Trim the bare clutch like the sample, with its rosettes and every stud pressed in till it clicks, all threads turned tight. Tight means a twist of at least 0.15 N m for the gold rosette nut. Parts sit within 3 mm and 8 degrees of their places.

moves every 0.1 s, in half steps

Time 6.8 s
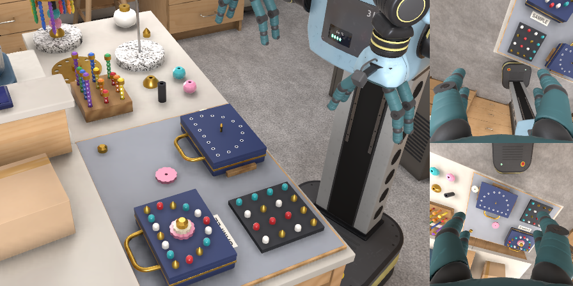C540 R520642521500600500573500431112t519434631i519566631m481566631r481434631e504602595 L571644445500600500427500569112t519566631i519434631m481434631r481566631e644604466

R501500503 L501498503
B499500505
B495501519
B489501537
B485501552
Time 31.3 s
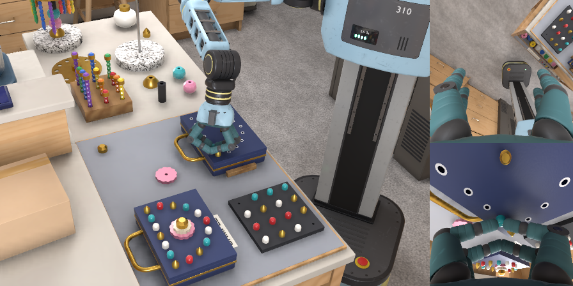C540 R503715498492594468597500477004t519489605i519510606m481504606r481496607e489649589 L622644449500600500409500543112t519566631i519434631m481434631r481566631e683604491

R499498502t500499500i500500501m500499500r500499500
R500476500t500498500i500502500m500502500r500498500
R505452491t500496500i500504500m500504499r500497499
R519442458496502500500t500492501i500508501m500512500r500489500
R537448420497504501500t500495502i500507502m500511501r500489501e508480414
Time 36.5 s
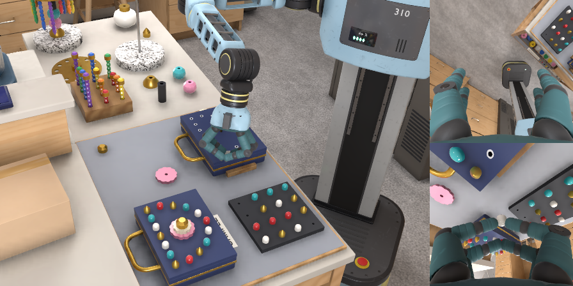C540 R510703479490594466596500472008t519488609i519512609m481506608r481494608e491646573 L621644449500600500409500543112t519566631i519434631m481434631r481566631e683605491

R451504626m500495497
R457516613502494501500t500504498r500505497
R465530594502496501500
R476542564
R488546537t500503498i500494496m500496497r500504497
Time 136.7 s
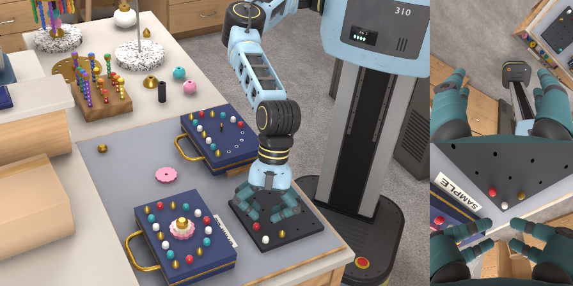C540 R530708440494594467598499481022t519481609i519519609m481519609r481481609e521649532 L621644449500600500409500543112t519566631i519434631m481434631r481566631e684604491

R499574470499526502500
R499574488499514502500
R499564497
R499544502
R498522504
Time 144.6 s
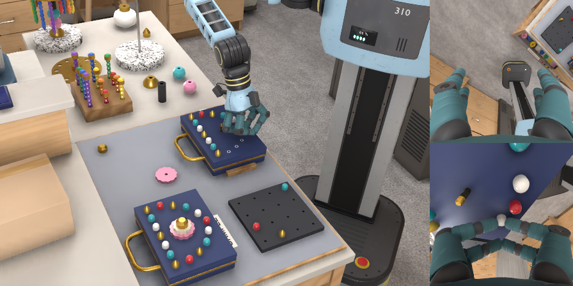C540 R527715516524594476569500572007t519489608i519512608m481506608r481494608e490651601 L621644449500600500409500543112t519566631i519434631m481434631r481566631e683604491

R503500504t500513489i500480483m500482482r500519481
Rt500517483i500476473m500477472r500523471
R501498503
R501508503t500517484i500477474
R502526501
R502536501t500516486i500478477m500479476r500521475
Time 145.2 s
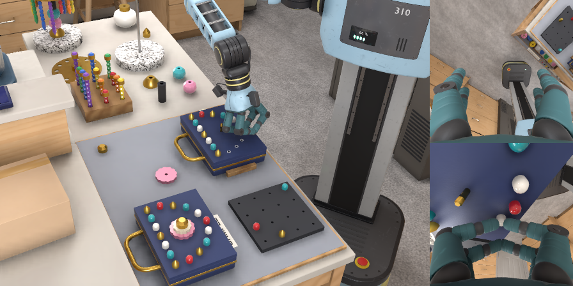C540 R527715516524594476569501572004t519490607i519510607m481505607r481496608e490651601 L621644449500600500410500543112t519566631i519434631m481434631r481566631e683604491

Rt500517484i500477474m500478473r500522472
R501532503
Rt500517486i500477477
hold
hold
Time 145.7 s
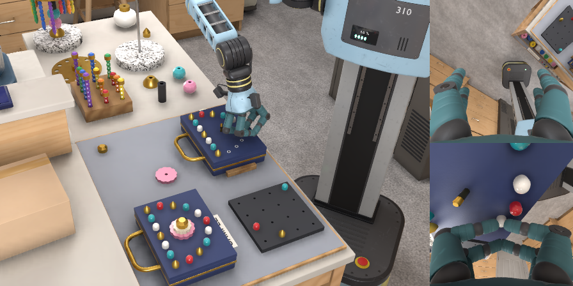C540 R527716516522595477569501572004t519490605i519510605m481505607r481496608e490651600 L622644449500600500409500543112t519566631i519434631m481434631r481566631e683604491

R500514504t500509494i500486490m500487488r500514487
R501498503t500501500i500501500m500501500r500499500
R502476501t500498500i500502500m500502500r500498500e498488508
R508454493t500496500i500504500m500504500r500496500
R526444464496502498500t500491501i500507501m500511500r500488500
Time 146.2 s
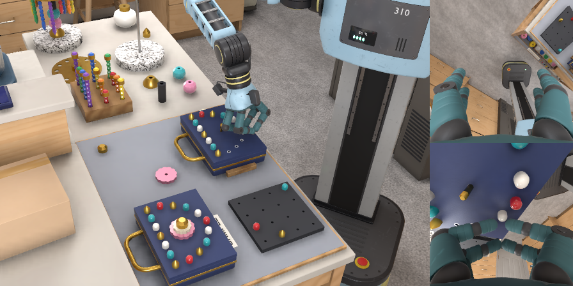C540 R527712515524594476569500572011t519486606i519514605m481509608r481492608e490650601 L621644449500600500410500543112t519566631i519434631m481434631r481566631e683604491

R545450431498504499500t500494502i500507503m500511501
R559468400500506500500t500497502i500504503m500509501r500491501
R567484384500508500500t500499502
R570494378498508499500
R571500379498508499500i500500501
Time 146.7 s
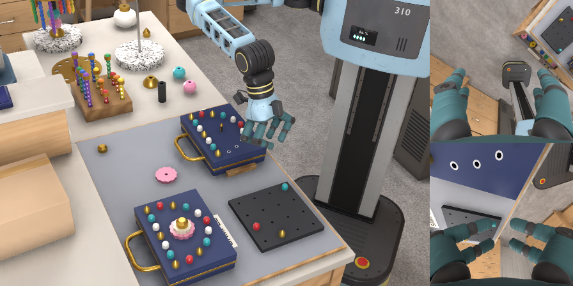C540 R539707494523594476572500569022t519481609i519519608m481519609r481482609e490648578 L621644449500600500410500543112t519566631i519434631m481434631r481566631e683604491

R569514385498508499500r500499500e541500368
R564534393498508499500
R546560420497508501500
R527580451
R514580478497504501500
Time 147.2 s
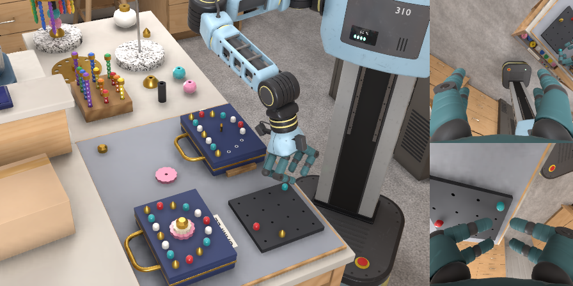C540 R550717476522594475575499566022t519481609i519519609m481519609r481481609e498650556 L621644449500600500410500543112t519566631i519434631m481434631r481566631e683604491

R504568493
R502544501
hold
hold
hold
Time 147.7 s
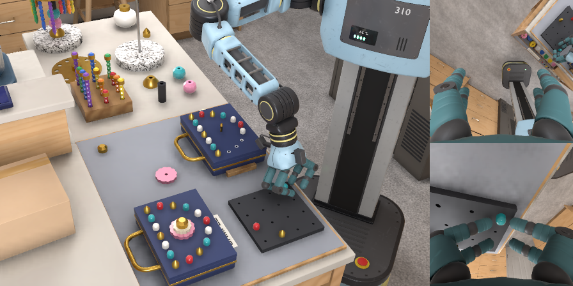C540 R550724476522594474576500565022t519481609i519519609m481519609r481481609e500654554 L621644449500600500409500543112t519566631i519434631m481434631r481566631e684604491

hold
hold
hold
R498500504
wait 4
R501502503t500505500i500495500m500495500r500505500
R500504500
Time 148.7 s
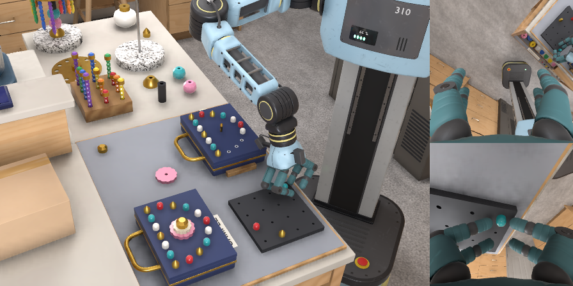C540 R550724476522594474576500565020t519482609i519518609m481518609r481482609e500654555 L621644449500600500409500543112t519566631i519434631m481434631r481566631e683604491

Rt500505500i500495500m500495500r500505500
Rt500505500i500495500m500495500r500505500
R501502503t500504501i500496501m500495500r500505500
Rt500499500i500501500m500495500r500505500
Ri500501500m500495500r500505500
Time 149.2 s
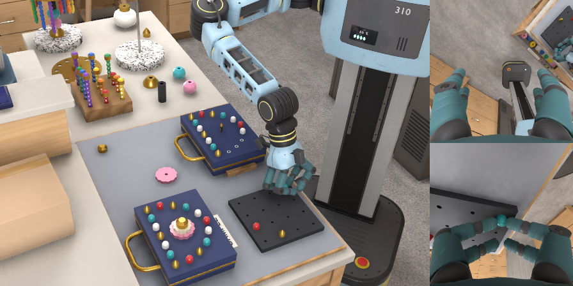C540 R550724476522594474576500565009t519488609i519513609m481511609r481489609e500654554 L621644449500600500409500543112t519566631i519434631m481434631r481566631e683604491

Rm500495500r500505500
Rm500495500r500505500
Rt500501500i500499500m500499499r500501499
Rt500503499i500496498m500498497r500502497
Rt500504498i500494497m500496495r500505495
hold
Rt500504498i500494497m500496497
R501494503
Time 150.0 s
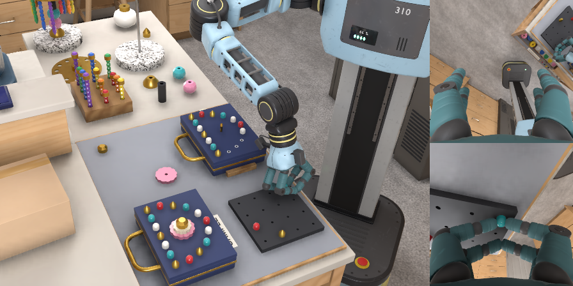C540 R550724476522594474576500565008t519488608i519512608m481506607r481494608e500654554 L621644449500600500409500543112t519566631i519434631m481434631r481566631e683604491

R501482503
R500462500t500503499i500496498m500497498r500503498
R499440502t500501500i500498499m500499500r500501499
R495414509
R485402524
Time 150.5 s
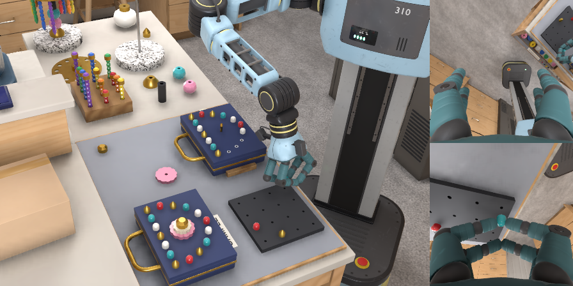C540 R549716476522594474576500565009t519488609i519513609m481506608r481494608e499651556 L621644449500600500409500543112t519566631i519434631m481434631r481566631e683604491

R468412549t500502499i500497498m500498499r500502499e472462555 Le495500497
R448436574r500503498e463470585
R436464593500498500500t500503498i500496497m500497498
R429484603i500495497m500496497r500504497
R425498606i500494497
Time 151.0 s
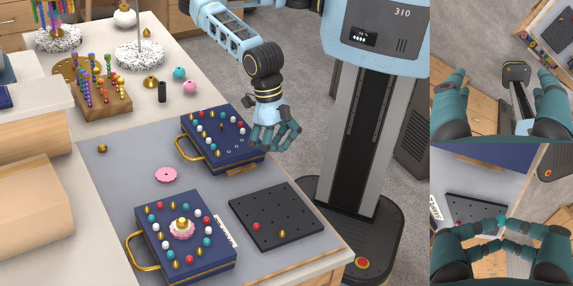C540 R541704488522594473576501565009t519488609i519512608m481506608r481494608e492646573 L621644449500600500409500543112t519566631i519434631m481434631r481566631e683604491

R428506605501498498500t500503498m500496497r500505497
R436520593t500504498m500495497
R450532575
R467542551
R484544528t500503498m500496498
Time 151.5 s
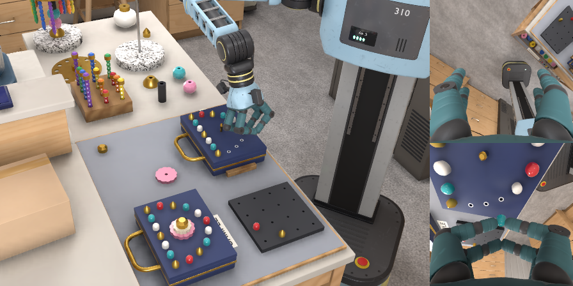C540 R526708507523594473575500566008t519488609i519512609m481506608r481494608e489649594 L621644449500600500409500543112t519566631i519434631m481434631r481566631e683604491

R494532511t500502499i500497498m500498499r500502499
R498518504m500499499
hold
Rt500502499
Rm500498499
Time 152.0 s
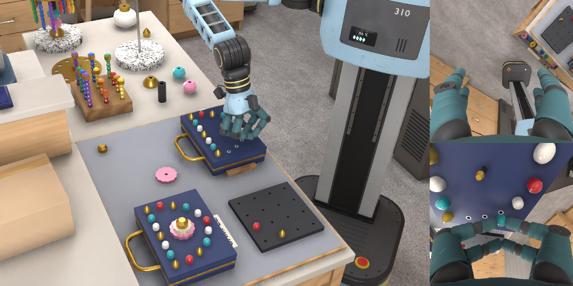C540 R525712508523594474575500566008t519488609i519512609m481507608r481494608e489650595 L621644449500600500409500543112t519566631i519434631m481434631r481566631e683604491

hold
R502502501
R502506501
R502512501
R502516501
R502516501
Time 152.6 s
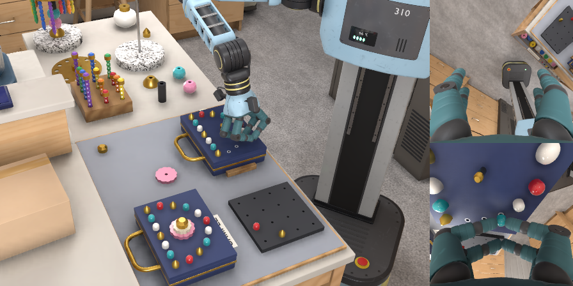C540 R525713508523594474575500566008t519488609i519512609m481507608r481494608e489650595 L621644449500600500409500543112t519566631i519434631m481434631r481566631e683604491

hold
hold
hold
R501500503t500505496i500492495m500493495r500507495
Rt500510492i500485488m500486488r500514488
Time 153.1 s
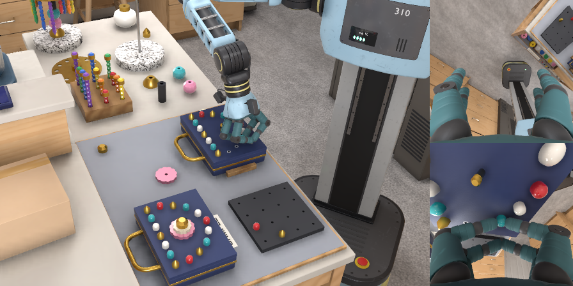C540 R525715508523594474575500566007t519488608i519512608m481506608r481495608e489651595 L621644449500600500409500543112t519566631i519434631m481434631r481566631e683604491

R501498503t500515486i500479479m500480479r500520479
R501500503t500515486i500478478m500480477r500520477
R501516503t500513489i500480482m500482481r500518480
R501532503t500511493i500484487m500485486r500515485e500502491
R501534503t500510494i500485489m500486488r500514487
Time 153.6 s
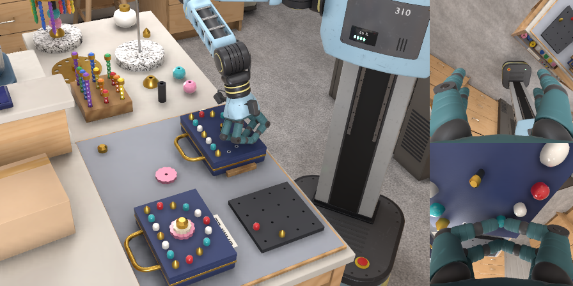C540 R526716508522594474575501566005t519489606i519510606m481505607r481495607e489651594 L621644449500600500410500543112t519566631i519434631m481434631r481566631e683604491

Rt500512492i500483486m500484485r500516484
R500528504501500498500t500513491i500481484m500482481r500518481
Rt500515489i500479482m500480478r500520477
Rt500516487i500478479m500479474r500522474
Rt500517486i500477477m500478473r500522472
R500522504t500512492i500483487m500484484r500517483
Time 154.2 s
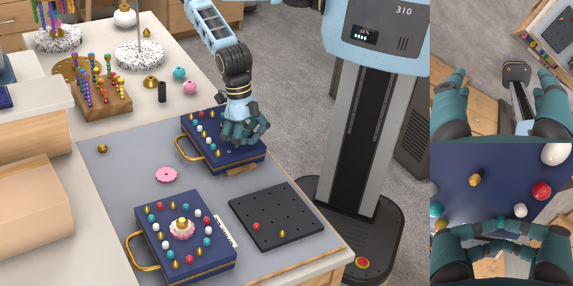C540 R526716508521594475575501566005t518489605i519510605m481504607r481496607e489650593 L622644449500600500409500543112t519566631i519434631m481434631r481566631e683604491

R500508504t500503499i500496498m500496497r500504497
R501492503t500498500i500502500m500502500r500498500
R502470501t500497500i500503500m500503500r500496500
R506450489t500493501i500506501m500508500r500492500
R514442455t500492501i500509502m500511500r500488500
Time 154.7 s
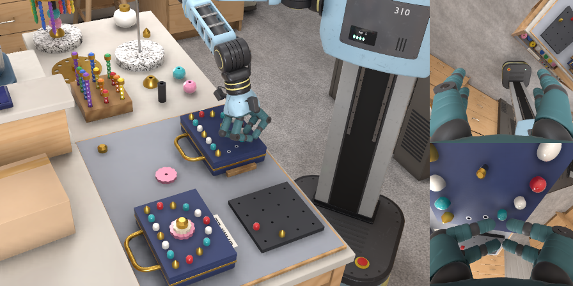C540 R526711507522594474575500566016t518483607i519515606m481511608r481489608e489650594 L621644449500600500410500543112t519566631i519434631m481434631r481566631e683604491

R526452419t500496502i500505503m500510501r500490501
R533472389m500507501
R536486374e520488369
R537496371t500500501i500500501
R537498371499502502500r500499500
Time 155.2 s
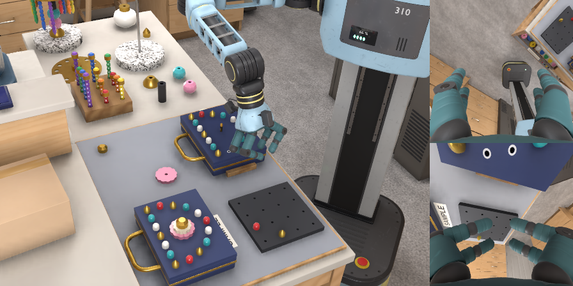C540 R532707484523594475575499566023t518481609i519519609m481519609r481481609e492647572 L621644449500600500410500543112t519566631i519434631m481434631r481566631e683604491

R537498371
R538498369
R537498368497502501500
R538502369
R536508370
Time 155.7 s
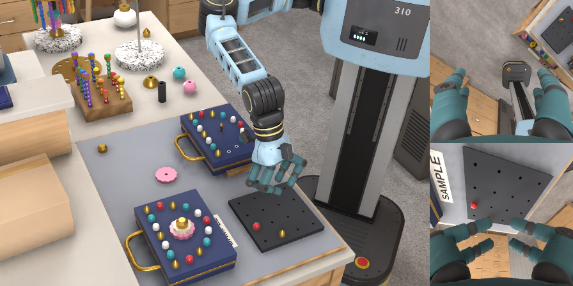C540 R540707457523594476575499566023t518480609i519519609m481519609r481481609e505648547 L621644449500600500410500543112t519566631i519434631m481434631r481566631e683604491

R535520381
R528540406
R520558436
R510564467
R503556486497502501500
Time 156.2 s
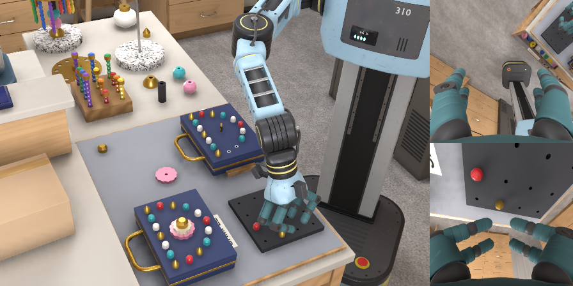C540 R545716441523594475575499566023t518480609i519519609m481519609r481481609e524654531 L621644449500600500410500543112t519566631i519434631m481434631r481566631e684604491

R499536497
hold
hold
hold
hold
R498512504t500505500i500495500m500495500r500505500
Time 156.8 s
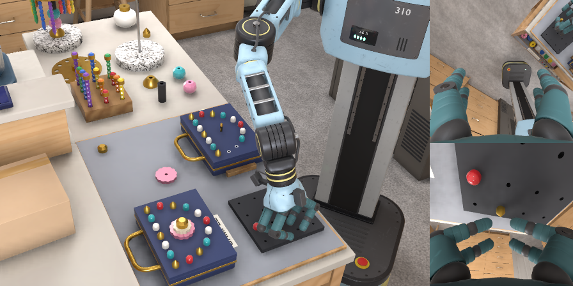C540 R545719440522594474576500565023t518480609i519519609m481519609r481481609e526656530 L621644449500600500409500543112t519566631i519434631m481434631r481566631e684604491

R498522504
R498526504t500505500i500495500r500505500
R500520504t500505500i500495500m500495500r500505500
Rt500505500i500495500r500505500
Rt500505500i500495500m500495500r500505500
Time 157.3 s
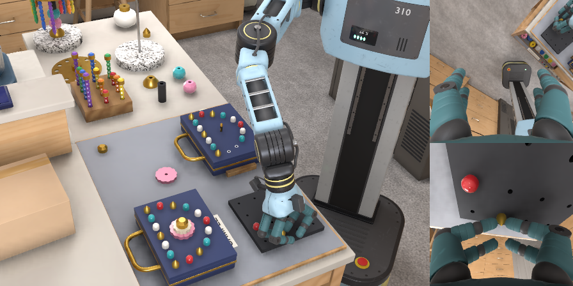C540 R545723440522594474576500565008t518488609i519512609m481512609r481488609e527658530 L621644449500600500409500543112t519566631i519434631m481434631r481566631e684604491

Rt500499500i500501500m500495500r500505500
Rt500499500i500501500r500505500
Rm500495500r500505500
Ri500499500m500499501r500500499
Rt500502498i500497498m500499498r500501498
Rt500503498i500496497m500498497r500503497
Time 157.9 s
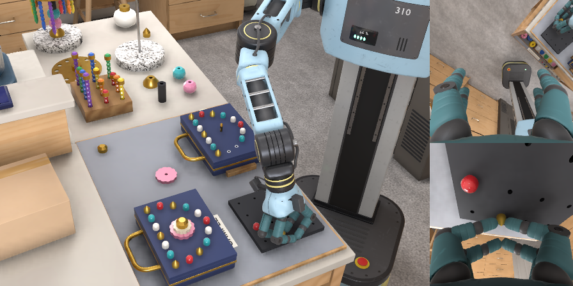C540 R545724440522594474576500565007t518488609i519512608m481507608r481493608e527658530 L621644449500600500409500543112t519566631i519434631m481434631r481566631e684604491

Ri500496498
R501496503
R501482503m500498499
R500462504
R497432505499504502500t500502499
R494406515499508502500i500497498m500497498r500503498
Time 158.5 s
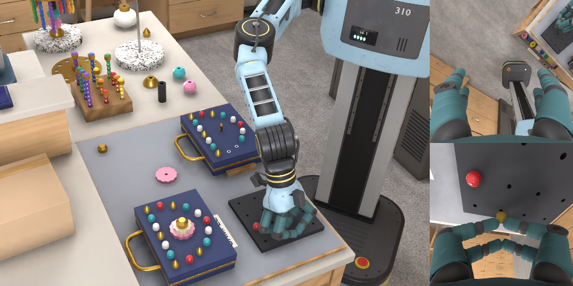C540 R545720440522594474576500565004t518490608i519510608m481507608r481494608e525656531 L621644449500600500409500543112t519566631i519434631m481434631r481566631e684604491

R482402543500516500500t500501500i500498499m500498499r500502499
R470416575500522500500
R459446605501528498500
R454472625501530498500t500502498i500497498m500497498r500503498
R451492634501530498500t500503498m500496498
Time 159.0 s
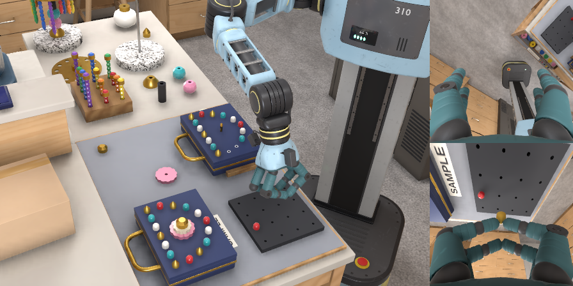C540 R539704452517594471584501554004t518490608i519510608m481507608r481494608e507646544 L621644449500600500409500543112t519566631i519434631m481434631r481566631e684604491

R450500636501530498500i500496497m500496497r500504497e420482621
R451500634501528498500i500495497m500495497r500505497
R451500634504528497500t500503498
R451500634503528499500
R450504632503528499500t500504498
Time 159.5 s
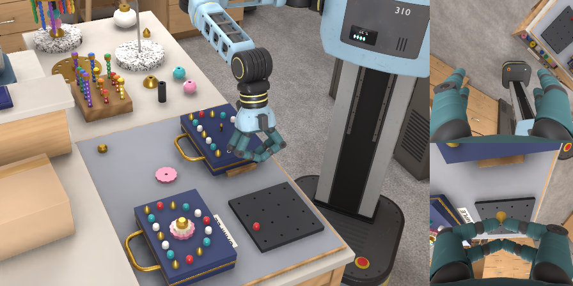C540 R527703481511594467594501533004t519490608i519510608m481506608r481495608e492644570 L621644449500600500409500543112t519566631i519434631m481434631r481566631e683604491

R456512621503526499500
R462522604503520499500
R476534573503512499500
R486540545
R494532520t500503499i500495497m500496498
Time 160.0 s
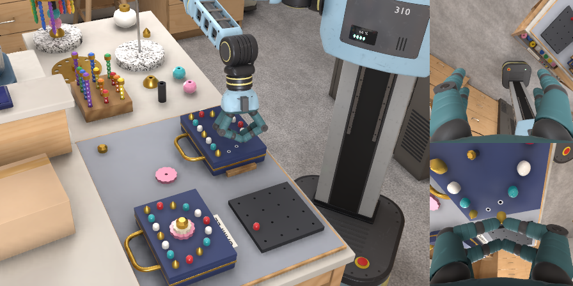C540 R520708500507594466598500520004t519490608i519510608m481506608r481495608e489647590 L621644449500600500409500543112t519566631i519434631m481434631r481566631e683604491

R498518508t500502499i500497498m500498499r500502499
Rt500501499r500501499
Ri500498499m500498499
Rr500502499
hold
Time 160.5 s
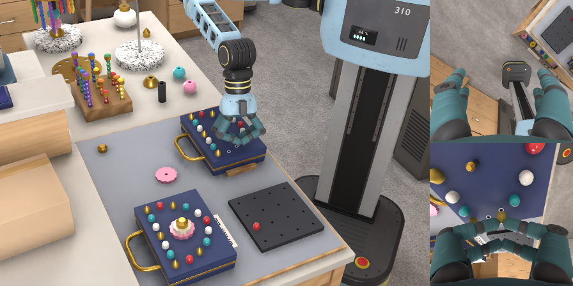C540 R519710501507594466598500520004t519490609i519510609m481507608r481494608e489647591 L621644449500600500409500543112t519566631i519434631m481434631r481566631e683604491

R502502501
R503506499
R503512499
R502516501
R500516500
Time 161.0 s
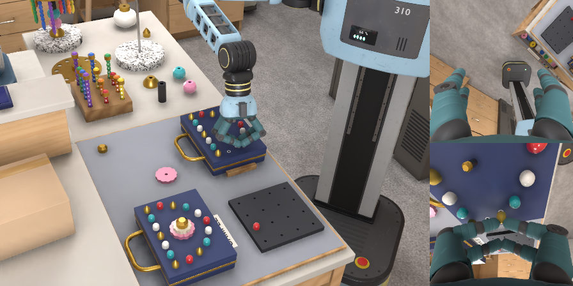C540 R519712501507594467598500520004t519490609i519510609m481507608r481494609e489648590 L621644449500600500409500543112t519566631i519434631m481434631r481566631e683604491

hold
hold
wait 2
Rt500504498i500494496m500494496r500506496
R503498504t500507496i500489492m500490492r500510492
Rt500509494i500486489m500487489r500513489
